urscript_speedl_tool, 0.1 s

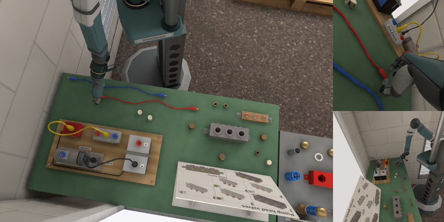R -330 1162 439, -27 96 3, -11 0 -99, 13, tips 17 27 107, 18 67 108, 6 44 74. Base. Camera 1174, 1 96 30, 100 -1 0

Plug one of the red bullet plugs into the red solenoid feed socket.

speedl(in_tool([0.016, 0.001, 0.038, 0.00, 0.00, 0.00]), a=5)
rq_move(219)
set_thumb([0.000, 0.000, 0.000])
set_index([0.000, 0.000, 0.000])
set_middle([0.000, 0.000, 0.000])
set_base([0.000, 0.000, 0.00])
